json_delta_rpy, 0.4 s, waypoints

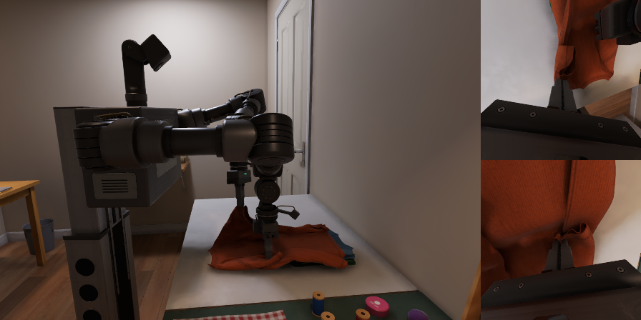R 457 -78 21, 1 -9 -100, 11 -99 9, 3. L 367 80 137, 2 -20 -98, -41 -90 17, 2. Base. Camera 403 -848 468, -3 98 -18, 100 3 -2

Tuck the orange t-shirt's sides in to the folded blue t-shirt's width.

{"right": {"position": {"x": 0.6, "y": -2.9, "z": -0.2}, "grip": 0.07}, "left": {"position": {"x": 0.0, "y": -0.2, "z": 0.0}, "grip": 0.00}, "base": {"forward": -0.1, "left": 0.0, "turn_left": 0.0}}
